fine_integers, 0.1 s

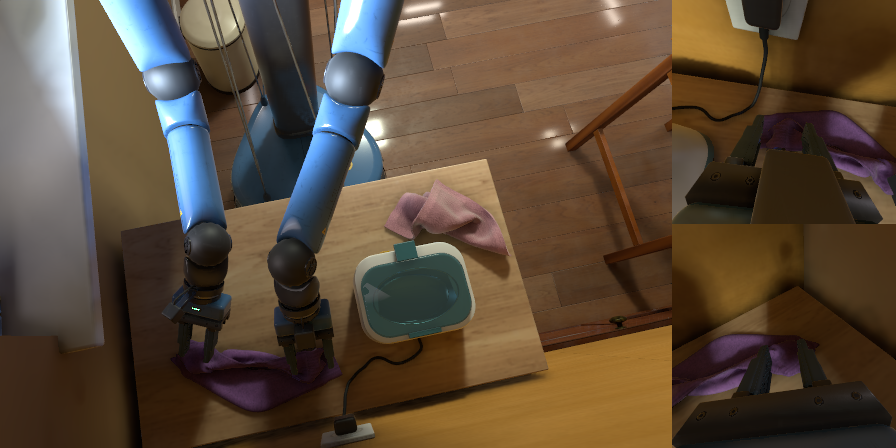R 653 -273 232, 75 -35 -56, -43 -90 0, 37. L 714 -63 259, 72 -3 -70, -4 -100 1, 55. Base. Camera 678 -6 1151, -23 4 -97, 20 98 0
65257,-27284,23190,25440,-5691,13473,3728,71417,-6254,25901,28747,-542,12141,5519,0,0,0

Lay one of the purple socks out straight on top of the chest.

65829,-27607,21249,25441,-5690,13486,3728,71397,-6244,25899,28749,-543,12143,5519,-3,10,-1
